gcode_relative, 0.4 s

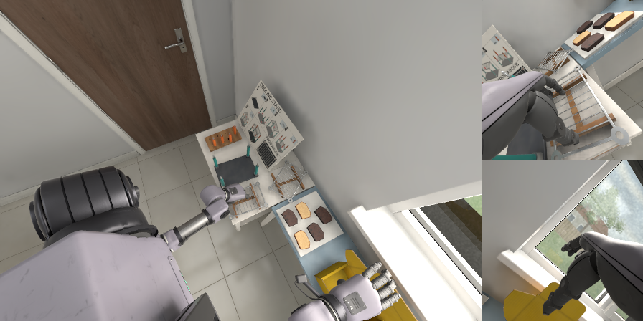R 427 -211 1128, 62 -24 -74, 75 -7 65, 96, tips 15 -12 123, 26 105 124, 5 106 125, -16 106 122, -40 102 103. L 298 224 838, 1 0 -100, -98 17 -1, 54, tips 15 0 125, 25 -93 126, 5 -44 74, -11 -40 66, -27 -38 59. Base. Head 55 65. Camera 195 50 1722, 24 35 -90, 82 -57 0

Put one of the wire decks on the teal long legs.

T2 G91 G1 X0.0 Y-0.1 Z-20.1
